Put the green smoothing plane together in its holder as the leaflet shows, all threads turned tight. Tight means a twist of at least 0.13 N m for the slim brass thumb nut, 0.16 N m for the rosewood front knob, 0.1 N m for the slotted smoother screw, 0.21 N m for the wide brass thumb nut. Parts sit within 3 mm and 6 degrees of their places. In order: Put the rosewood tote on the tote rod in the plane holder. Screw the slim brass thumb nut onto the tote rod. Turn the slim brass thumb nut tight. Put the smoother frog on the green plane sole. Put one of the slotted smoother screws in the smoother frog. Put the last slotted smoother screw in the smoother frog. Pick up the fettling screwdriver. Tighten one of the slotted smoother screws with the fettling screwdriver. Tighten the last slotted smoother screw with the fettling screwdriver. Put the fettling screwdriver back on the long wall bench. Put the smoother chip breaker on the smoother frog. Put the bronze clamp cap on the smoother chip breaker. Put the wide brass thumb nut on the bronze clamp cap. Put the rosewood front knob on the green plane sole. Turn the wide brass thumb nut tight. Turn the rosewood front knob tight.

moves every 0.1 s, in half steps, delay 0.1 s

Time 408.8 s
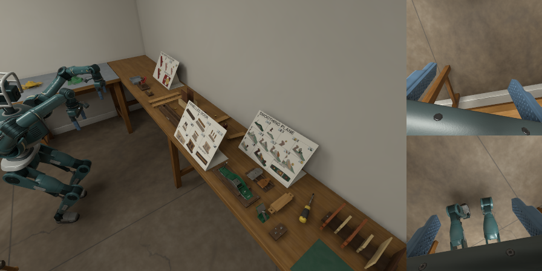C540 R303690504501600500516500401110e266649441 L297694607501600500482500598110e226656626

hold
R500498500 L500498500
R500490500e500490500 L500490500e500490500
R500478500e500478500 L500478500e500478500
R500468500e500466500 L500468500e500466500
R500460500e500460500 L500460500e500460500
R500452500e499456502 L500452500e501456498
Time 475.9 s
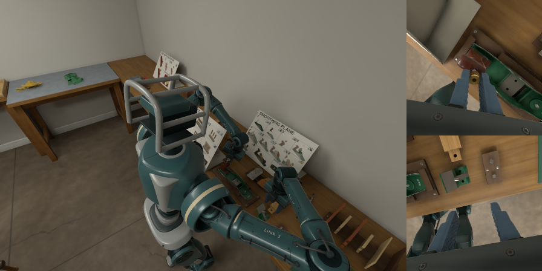C540 R575696364500600500555500416050e572632291 L535708444482595525587527459016e498624479

L498500499518402474500
L499500497512438483500
L500500500
hold
L500500500500500500500
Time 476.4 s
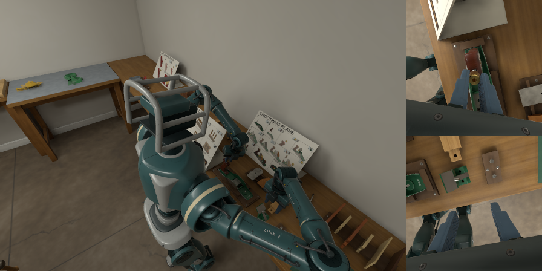C540 R575696365500600500555500416050e572632291 L535708444482595525598514517016e498622478

hold
L500500500
L499504504498500499500
L498510506
L496512505
L499510504
L499508502
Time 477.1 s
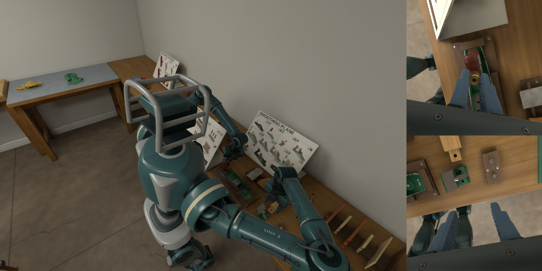C540 R575696365500600500555500416050e572632291 L535710445482595524598514517016e498623479

L499508502
hold
hold
L500502500492544512500
L500502500483588524500
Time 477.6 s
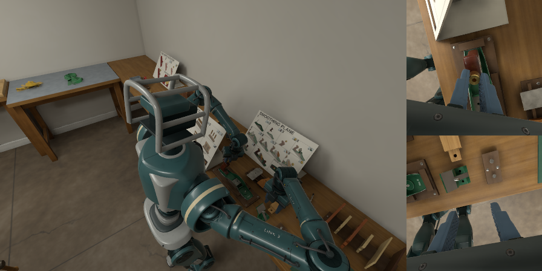C540 R575696364500600500555500416050e572632291 L535711445483595525598513517016e498623480

L502502501482604527500e502508501
L502502501482606527500
L502502501480606527500
L500502500480606527500
L500502500480606527500
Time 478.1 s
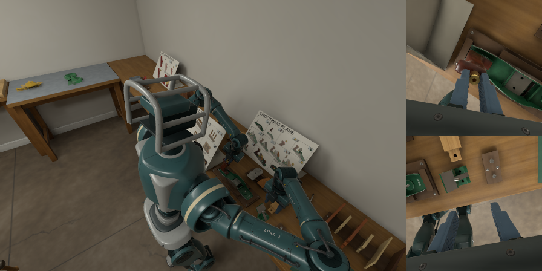C540 R575696364500600500555500416050e572632291 L535711445482595524558530424016e498627481

L501502498482606527500
L501502498482606527500e503504499
L501502498480606527500
L498502499479606529500
L498502499479606529500
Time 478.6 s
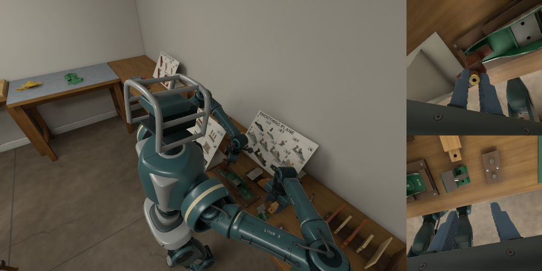C540 R576696364500600500555500416050e572632291 L535711445483595525469519407016e498628481

L498502499482606527500
L498502499482606527500
L498502499480604527500e500502500
L500502500480604527500
L500500500480606527500
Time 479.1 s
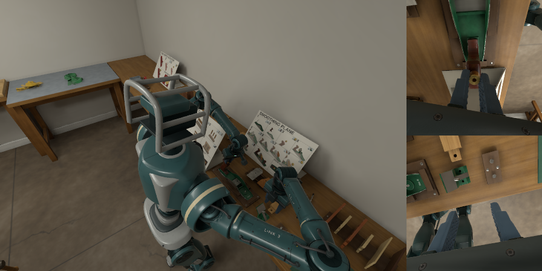C540 R575696365500600500555500416050e572632291 L535711444483595525402486486016e498630482

L498500499479606529500
L498500499479606529500
L497500501480606527500
L497500501480606527500
L497500501482606527500e500500500
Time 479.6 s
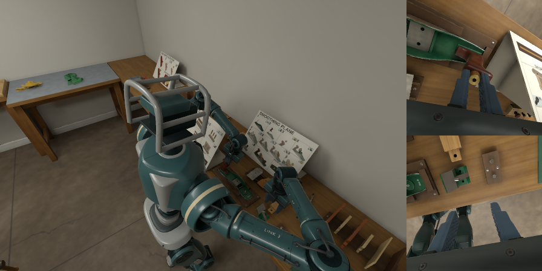C540 R576696365500600500555500416050e572632291 L535711445483595524435470570016e497632483

L497500501482606527500
L497498501481606529500
L499498504481606529500
L499498504482598526500
L499500504490560516500
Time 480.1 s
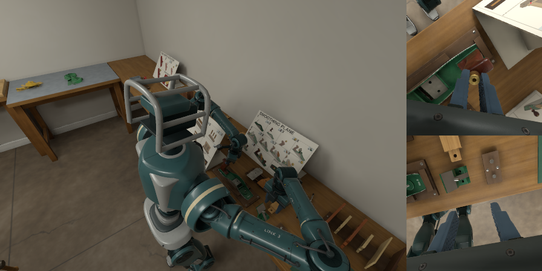C540 R576696364500600500555500416050e572632291 L534711445483596524533483593016e496633484

hold
hold
L499500504502500501500
hold
L499498504
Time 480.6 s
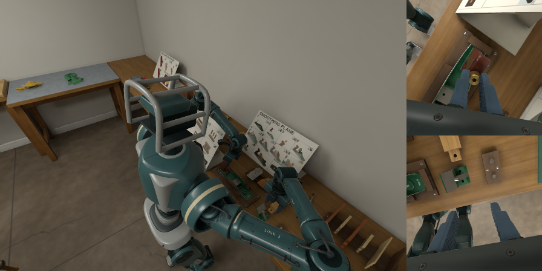C540 R576696364500600500555500416050e572632291 L534711445483596524558490581016e496634484

hold
L499496502
L499492502
L499492502
L500496500
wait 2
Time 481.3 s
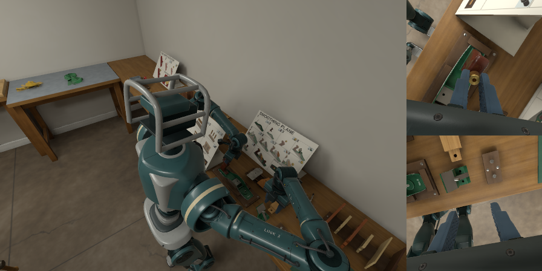C540 R575696365500600500555500416050e572632291 L534710445483595525558490581016e496633484

L503490497
L504484495501492498500
L501488496508456488500e501488496
L501496498516416478500e501486496
L501500498518398474500
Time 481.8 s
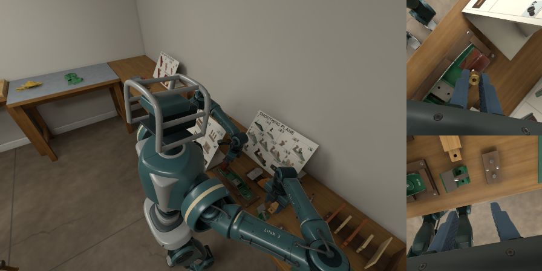C540 R575696365500600500555500416050e572632291 L535708444483595525536483592016e497632483

L501502498518396473500
L501502498520396473500
L501500498520394473500e505490493
L501500498518394473500
L501500498518394473500
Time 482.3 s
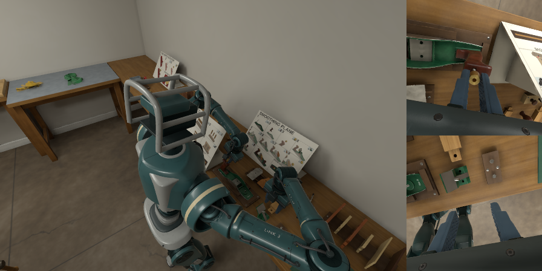C540 R576696365500600500555500416050e572632291 L535708444482595525439470573016e497630482

L502500501520394473500
L502500501521394471500
L503500499521394471500e502486494
L502500501518396473500
L502500501518396473500
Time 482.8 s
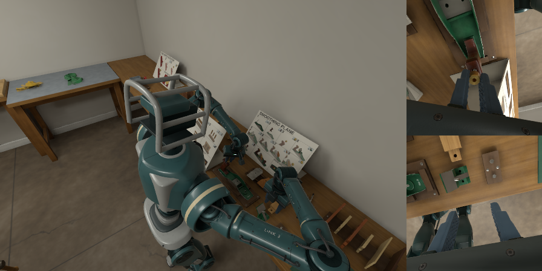C540 R575696365500600500555500416050e572632291 L536708444483595525403487482016e498628481

L502500501520394473500
L502500501520394473500
L501500503521394471500e499484496
L499500502521394471500
L499498502518394473500
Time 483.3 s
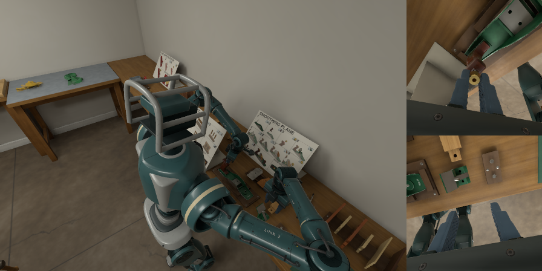C540 R575696365500600500555500416050e572632291 L536708444483595525464518408016e498625480

L499498502518394473500
L499500502520394473500e500484494
L499500502520394473500
L500498500520394473500
L498500499520396473500
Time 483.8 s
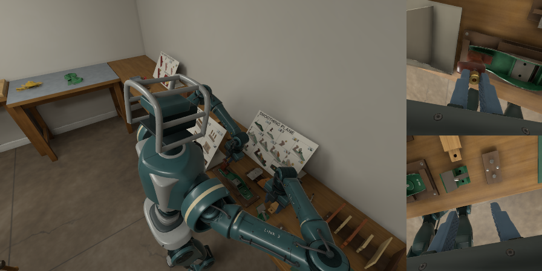C540 R575696364500600500555500416050e572632291 L536708445482595525562530427016e498621479

L497500501520396473500
L497500501520394473500e501482490
L498500499518400474500
L500498500511438483500
hold
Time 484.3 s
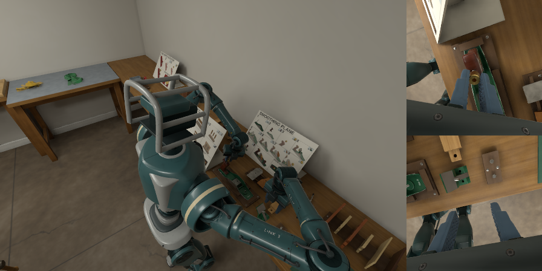C540 R576696364500600500555500416050e572632291 L535708445482595524598515513016e499618476

hold
hold
L498508499501500503500
L496514499
L496514499
L497510501
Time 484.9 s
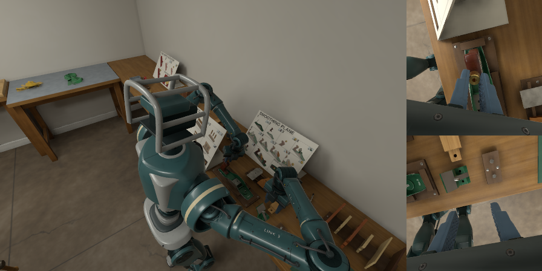C540 R575696365500600500555500416050e572632291 L535709444482595525598514517016e499618476

L499508502
L499508502
hold
L499502502
hold
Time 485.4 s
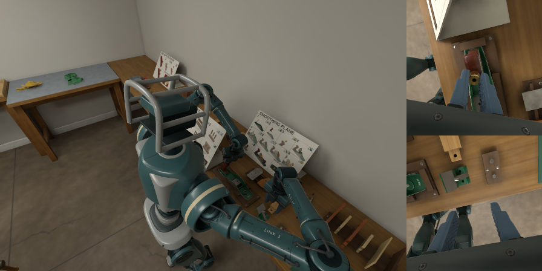C540 R576696365500600500555500416050e572632291 L535711445482595525598514517016e500619476

hold
L499500502493542513500
L499500502485588524500
L499500502479604529500
L499500502479604529500e497510508
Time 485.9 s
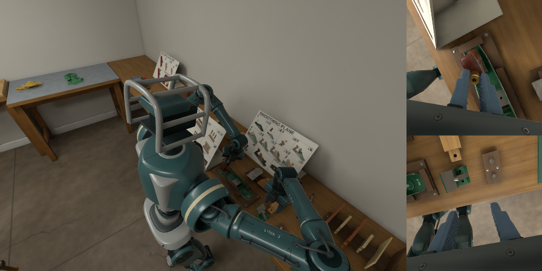C540 R575696364500600500555500416050e572632291 L534712445482595525596523484016e500621477

L499500502480604527500
L499500502480606527500
L499500502479606529500
L499500502479606529500
L499500502480604527500
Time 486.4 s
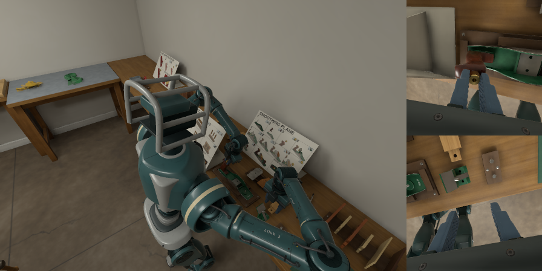C540 R576696364500600500555500416050e572632291 L534712445481595525530530409016e499624479

L499500502480604527500e499506504
L499500502479606529500
L499500502479606529500
L499500502479604529500
L499500502479604529500
